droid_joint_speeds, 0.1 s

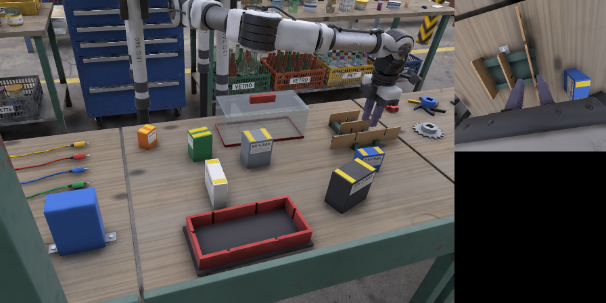R joints -10 96 -98 79 98 -84 -2, 634 448 893, -1 -1 -100, 100 0 -1, 26. Torso joints 640. Base. Camera 1349 -242 1413, -76 27 -59, 30 95 4

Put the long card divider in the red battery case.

[0.00, 0.00, 0.00, 0.00, 0.00, 0.00, 0.00, 0.77, 0.000, 0.000, 0.000, 0.00]
